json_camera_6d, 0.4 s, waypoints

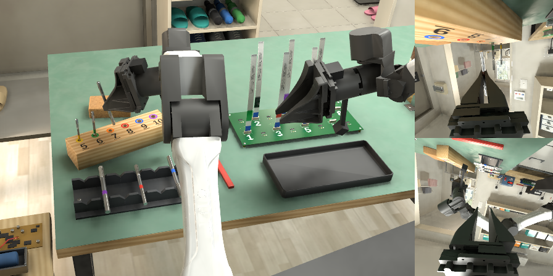R 149 -44 994, -97 23 -4, 20 70 -69, 25. L -211 -67 1088, -96 11 26, -15 60 -78, 5. Camera 721, 5 -80 -60
{"right": {"position": [0.149, -0.044, 0.994], "rotation": [0.133, 0.679, 0.722, 0.197, 0.696, -0.690], "gripper": 0.025}, "left": {"position": [-0.211, -0.067, 1.088], "rotation": [0.246, 0.790, 0.562, -0.145, 0.604, -0.784], "gripper": 0.005}}

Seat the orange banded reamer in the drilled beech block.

{"right": {"position": [0.149, -0.044, 0.994], "rotation": [0.132, 0.678, 0.723, 0.195, 0.697, -0.690], "gripper": 0.025}, "left": {"position": [-0.212, -0.066, 1.089], "rotation": [0.244, 0.787, 0.567, -0.143, 0.608, -0.781], "gripper": 0.000}}
